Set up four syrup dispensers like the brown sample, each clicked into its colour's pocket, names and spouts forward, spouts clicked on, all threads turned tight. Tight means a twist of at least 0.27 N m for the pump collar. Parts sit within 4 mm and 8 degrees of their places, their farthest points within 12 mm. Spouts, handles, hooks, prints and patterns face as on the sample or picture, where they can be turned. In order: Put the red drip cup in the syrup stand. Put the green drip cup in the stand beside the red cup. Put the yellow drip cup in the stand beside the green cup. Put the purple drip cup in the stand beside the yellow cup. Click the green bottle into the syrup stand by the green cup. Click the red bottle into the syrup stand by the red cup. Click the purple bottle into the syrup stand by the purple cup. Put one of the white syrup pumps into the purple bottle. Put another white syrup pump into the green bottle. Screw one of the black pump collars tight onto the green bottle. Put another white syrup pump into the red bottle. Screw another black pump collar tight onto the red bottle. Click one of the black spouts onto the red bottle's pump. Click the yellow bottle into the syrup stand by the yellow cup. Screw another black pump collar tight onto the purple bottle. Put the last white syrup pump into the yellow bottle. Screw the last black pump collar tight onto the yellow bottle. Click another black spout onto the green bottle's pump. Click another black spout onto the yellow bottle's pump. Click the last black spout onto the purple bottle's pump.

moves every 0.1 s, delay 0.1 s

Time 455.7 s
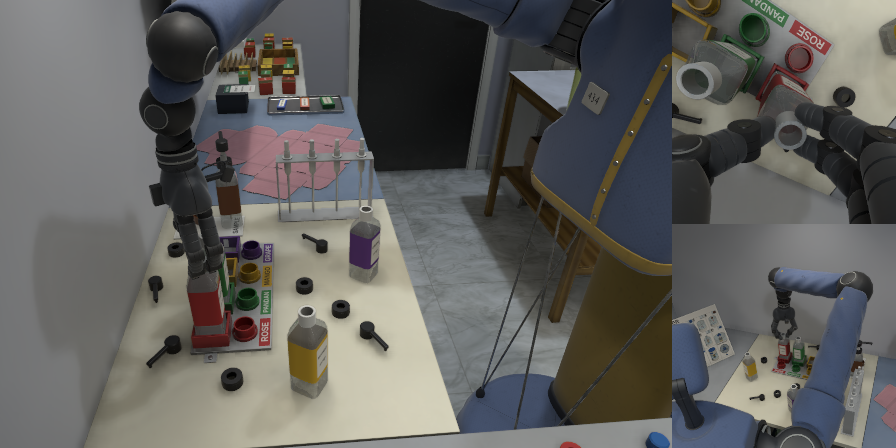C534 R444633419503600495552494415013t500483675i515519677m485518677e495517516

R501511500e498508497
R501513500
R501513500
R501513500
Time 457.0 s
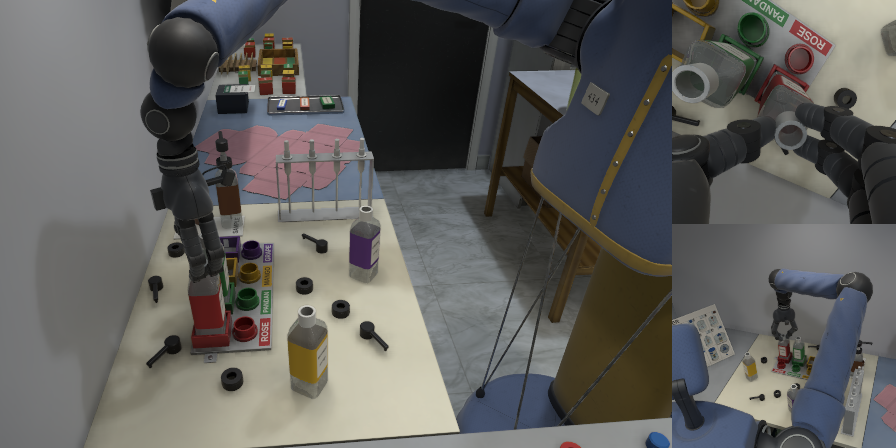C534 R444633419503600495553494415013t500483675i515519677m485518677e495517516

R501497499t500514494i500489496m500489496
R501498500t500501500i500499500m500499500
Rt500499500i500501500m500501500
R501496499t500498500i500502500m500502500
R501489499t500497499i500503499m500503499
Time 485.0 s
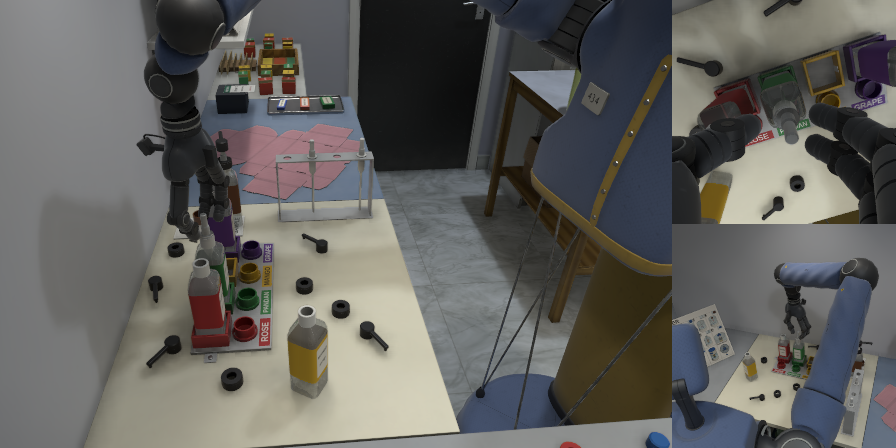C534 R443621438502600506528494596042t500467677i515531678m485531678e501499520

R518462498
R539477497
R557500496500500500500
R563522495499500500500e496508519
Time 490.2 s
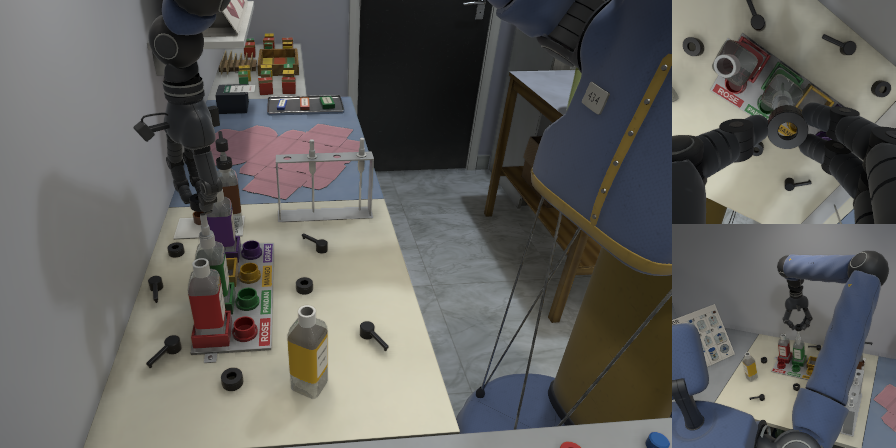C534 R443612439498600500441499581026t500476676i515525678m485525678e505492526

hold
hold
R501499499
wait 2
R503509497501500500500
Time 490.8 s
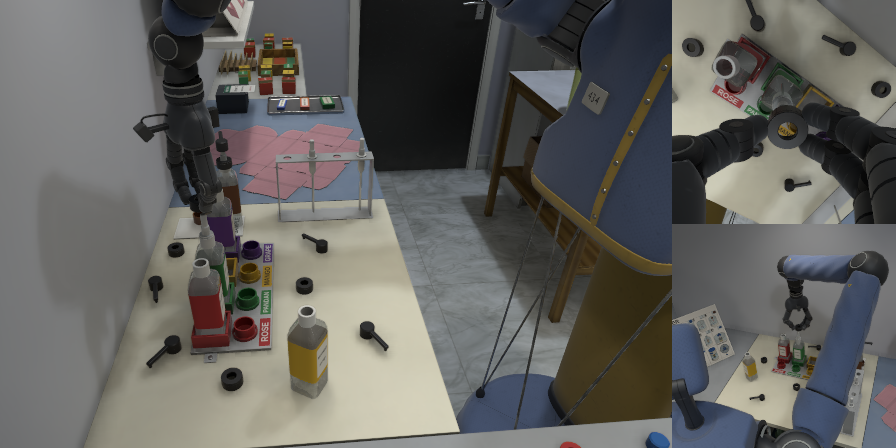C534 R443612439498600500441499581026t500476676i515525678m485525678e505492526

R503519495
R503526496
R502526498
R502521500
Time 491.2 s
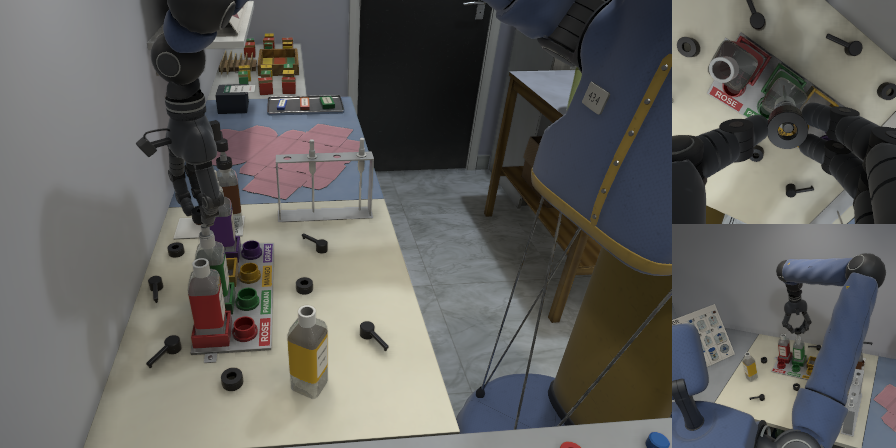C534 R443621438499600501441498581026t500476676i515525678m485525678e502498524

R501515500t500507498i500493498
R501509500500500500500
R502507499
hold
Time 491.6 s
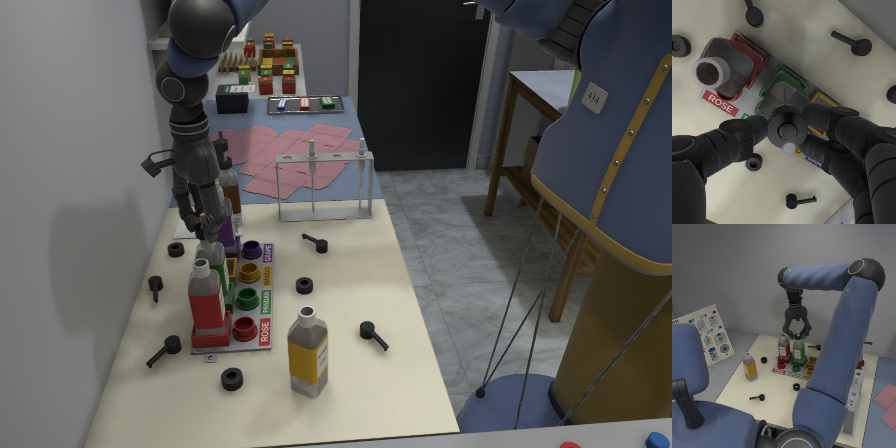C534 R443627438499600501441498581026t500476676i515524678m485524677e501501524

hold
hold
R501500499500512500500
R500500499500525500500
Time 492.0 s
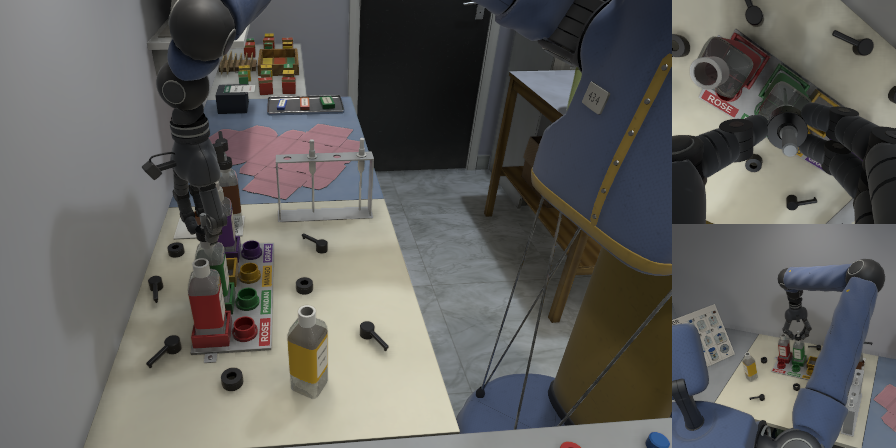C534 R444627438499600501443498582026t500476676i515524678m485525677e500502524

R500501499500539500500
R500501499500548500500
R500501499500553500500e492520502
R500501499501554500500
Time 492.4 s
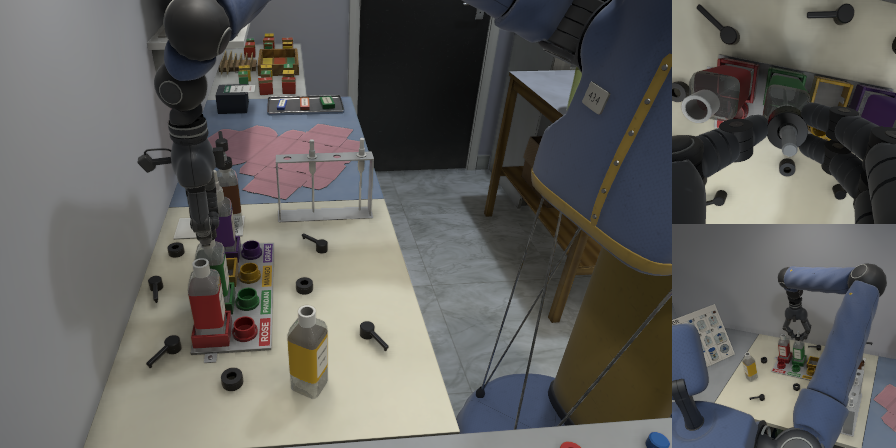C534 R443628438500600502497498600026t500476676i515524678m485525677e498508526

R500501499501554500500
R500501500500554500500
R500501500500554500500
R501501501500553500500e494519505
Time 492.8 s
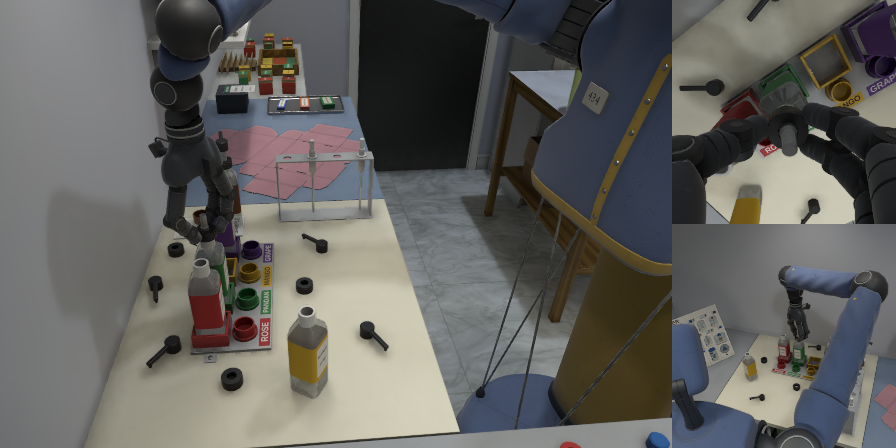C534 R442628438501600501568498573026t500476676i515524678m485525677e495516529

R501501500500551500500
R502501500500551500500
R502501501500552500500e495518504
R502502501500552500500
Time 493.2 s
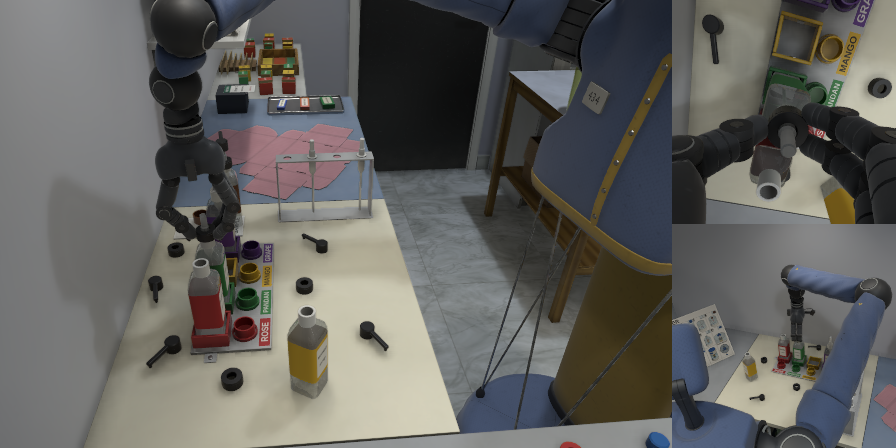C534 R442628439502600500600498508026t500476676i515524678m485525677e494522533

R502501500500552500500
R502501500500551499500e496517504
R503502500500550499500
R503501500501549500500
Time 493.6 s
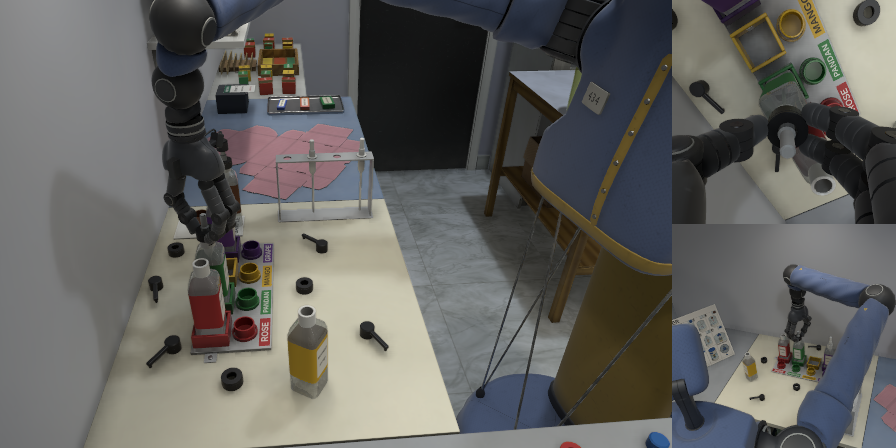C534 R442628440502600498579498439026t500476676i515524678m485525677e493527536

R503501500501547500500e497514501
R503502499500545500500e500500500
R503501499500546500500e501496501
R503501499500547500500
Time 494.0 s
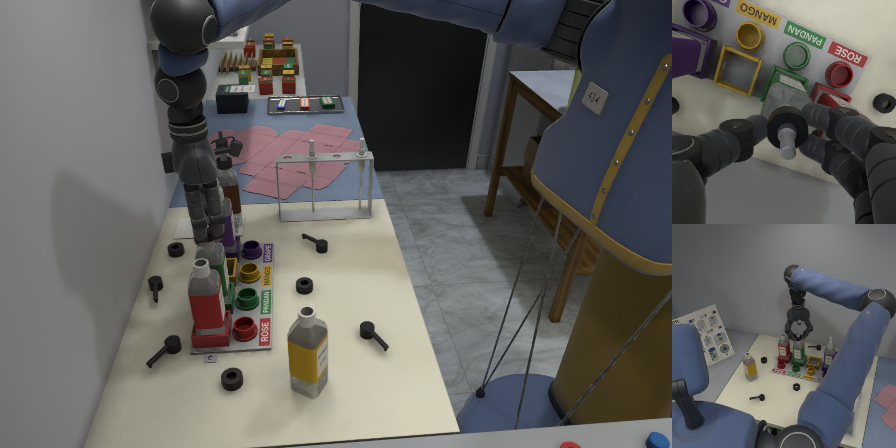C534 R443628440500600498524498403026t500476676i515524678m485524677e493528537

R503501499500548499500e498512502
R503501499500547500500e499505500
R503501498500545500500e501496499
R503501498500545500500
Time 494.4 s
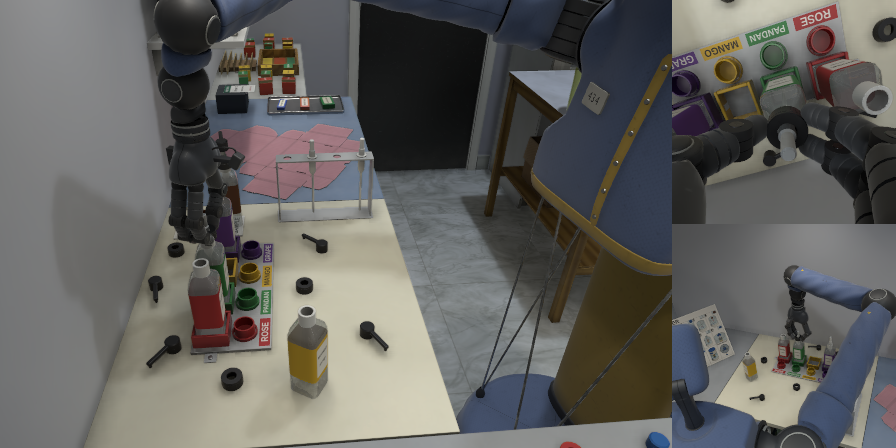C534 R443628440499600498458498409026t500476676i515524678m485524677e493528537

R503501498500545500500e498508498
R503501498500544500500e498507497
R503501498500539500500e501494496
R502501498500532500500e503484493
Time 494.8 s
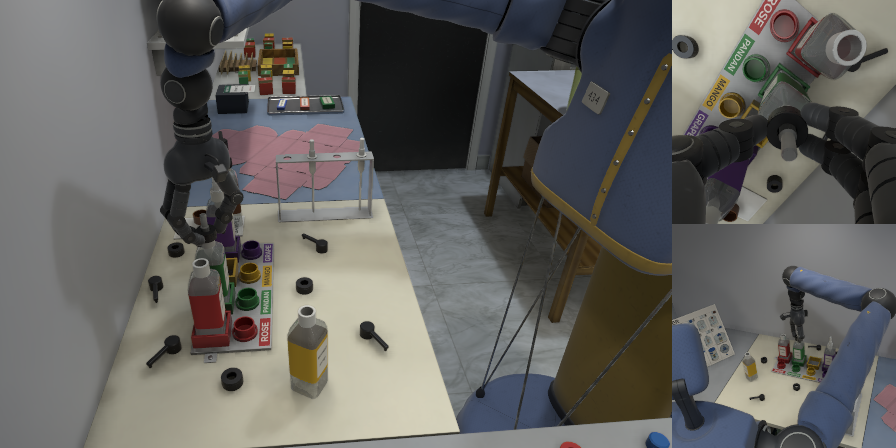C534 R444628439498600499412498452026t500476676i515524678m485524677e493528536

R502500498500521500500e503485494
hold
hold
R501499500
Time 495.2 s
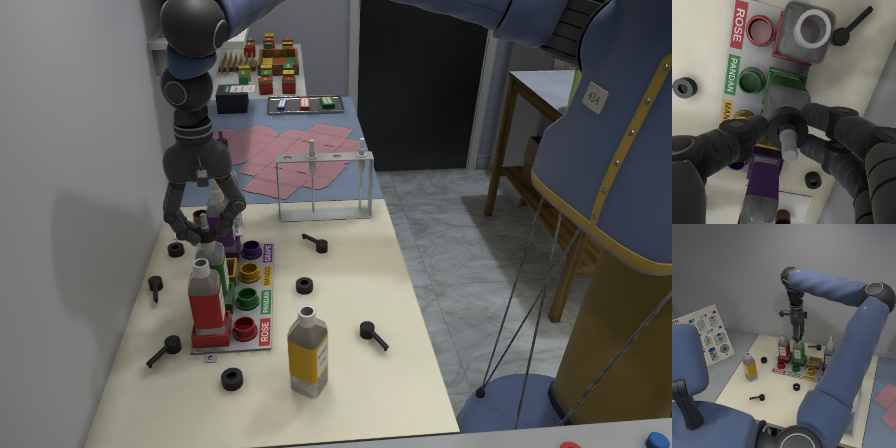C534 R444628439498600500403498475026t500476676i515524678m485524677e494523535

hold
hold
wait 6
Rt500505499i500496499m500497500e500499498
R502500499500499500500t500501500i500499500m500499500
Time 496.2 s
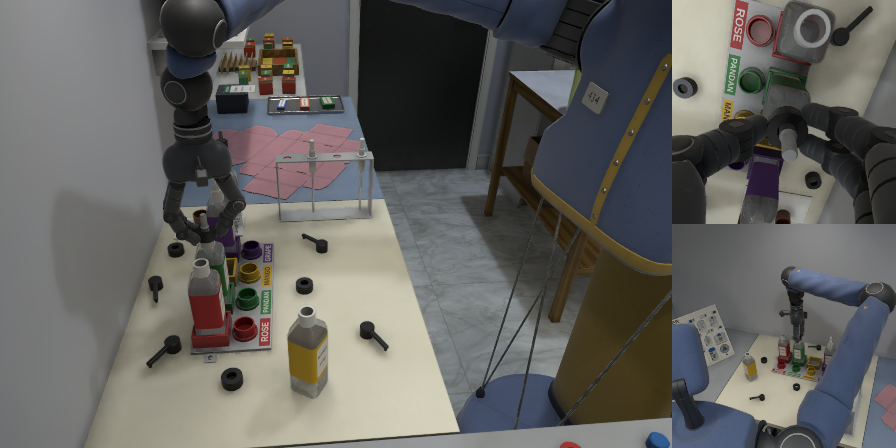C534 R444628439498600500403498474026t500476676i515524678m485524677e494523535

R502500499500493500500t500499500i500501500m500501500e501496498
R501500499499485500500t500497500i500503500m500502500
R501499500499470500500t500497500i500503500m500503500
R501499501500458500500e502492498
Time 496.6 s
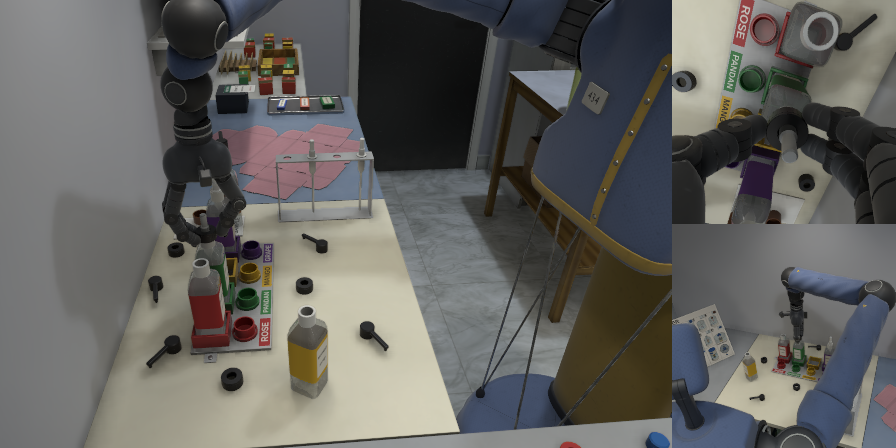C534 R444629439499600499409498460031t500473676i515526678m485526678e494520535

R500498501500451500500t500498500
R500497500499451500500t500498500i500501500e503489496
R500498501499450500500t500498500i500501500
R500498501499450500500i500501500e503489493
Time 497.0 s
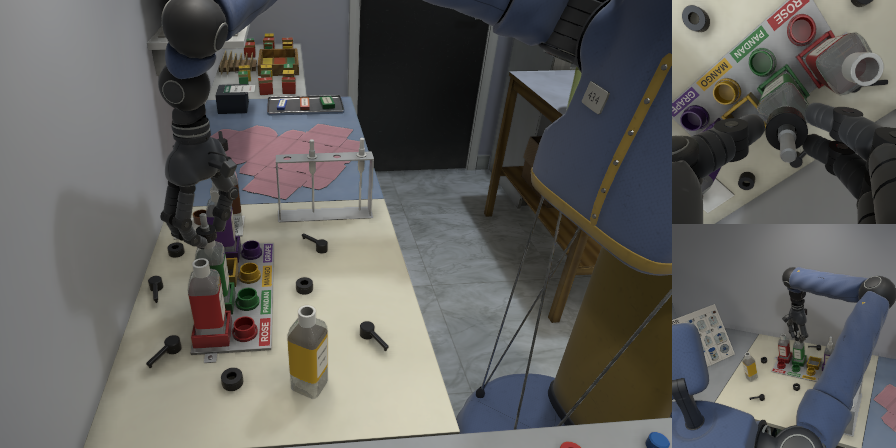C534 R444629440500600497456498410035t500471676i515528678m485528678e496515534

R499498500499450501500i500501500
R500498499499450501500e504487490
R500498499500450500500
R499498499500449500500e504487486
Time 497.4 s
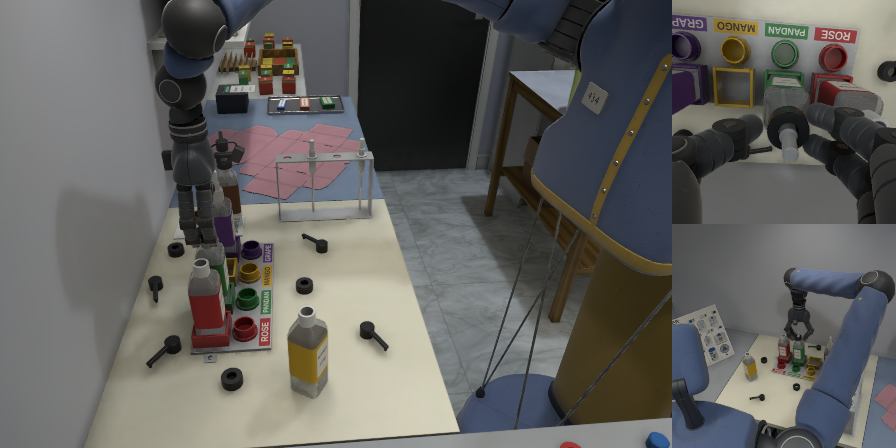C534 R443629440502600497528497404036t500470676i515529678m485529678e498508531

R499498499499448501500m500501500e505485486
R500498499499448501500
R500498499499448501500
R500498498499448501500e506485482
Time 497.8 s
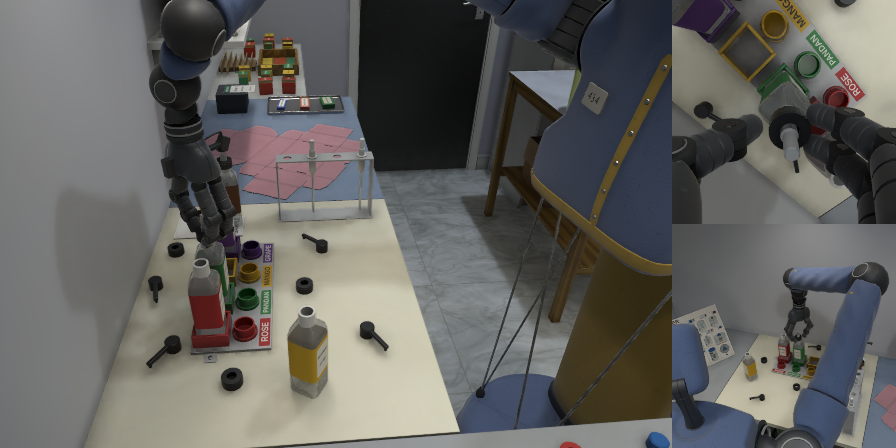C534 R442629440503600498586496449037t500470676i515529678m485529678e501501525

R500498498499446501500
R501497497499445501500
R502498498499446500500e509484480
R502498498499446501500
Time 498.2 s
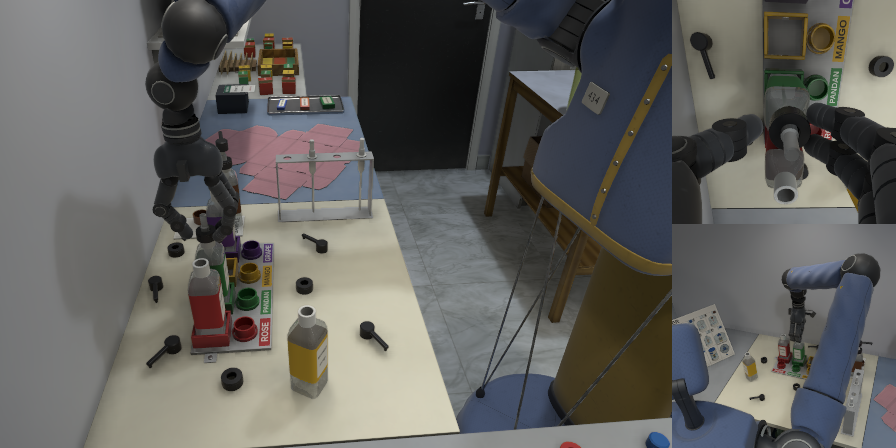C534 R442629439504600499597496525037t500470676i515529678m485529678e505493517

R502498498498444501500
R503498498498443501500e511483479
R502498499498445501500e508488483
R503497498499448501500e503496491
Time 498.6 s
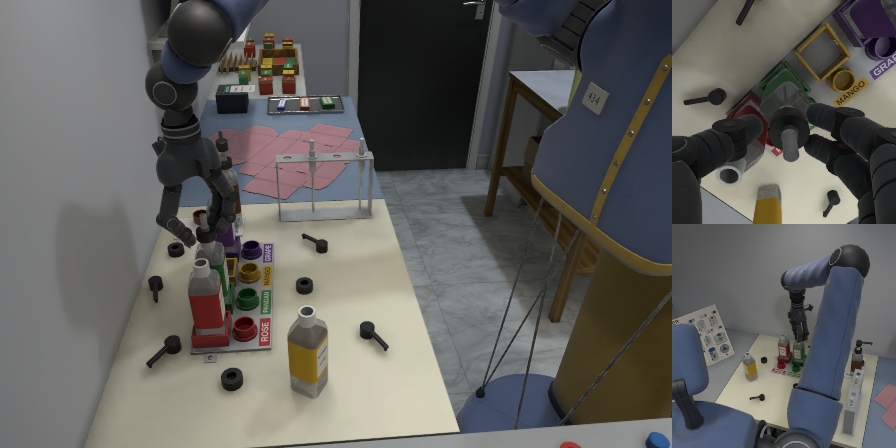C534 R442629438503600500549498587037t500470676i515529678m485530678e510485510

R502498499499450501500e499502498
R503499499498450501500e499502500
R503499500498450501500e499502501
R503498499498451501500e498503502
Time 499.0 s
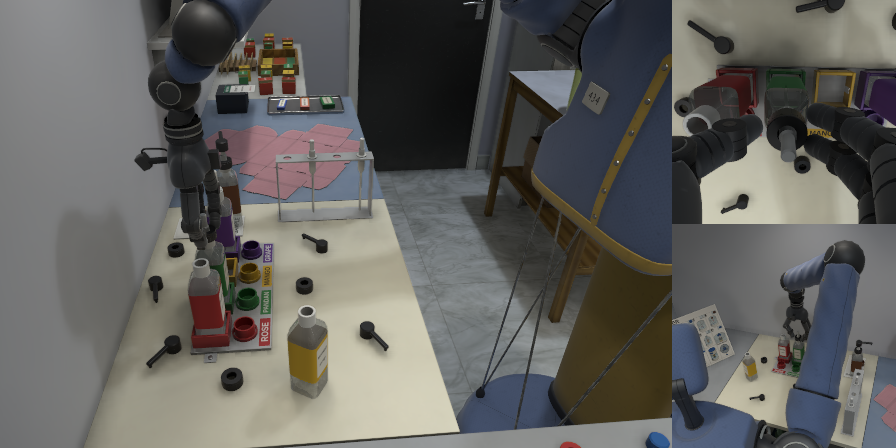C534 R443629438502600500478501597037t500470676i515529678m485530678e510484510

R503498499499454501500e496505503
R503499500499463501500e494509507
R502499500499474500500e493511509
R501499501500488500500
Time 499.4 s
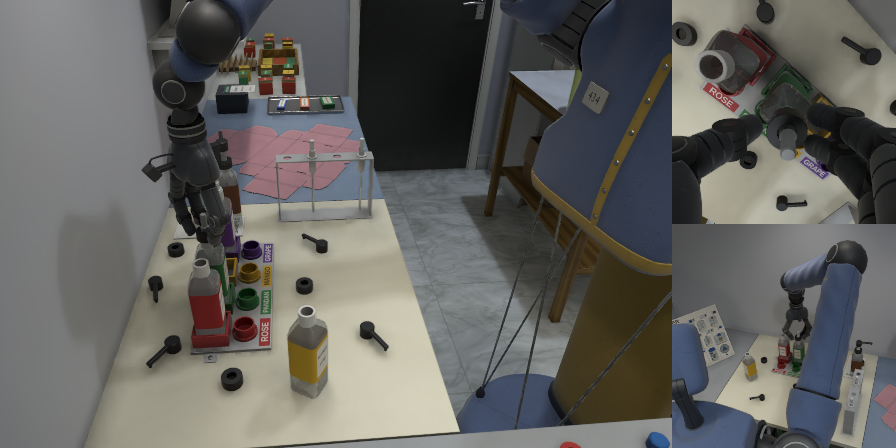C534 R444629438501600499426502568037t500470676i515529678m485530678e509485513

hold
R502498499500500500500
hold
Rt500506500i500493500m500494500
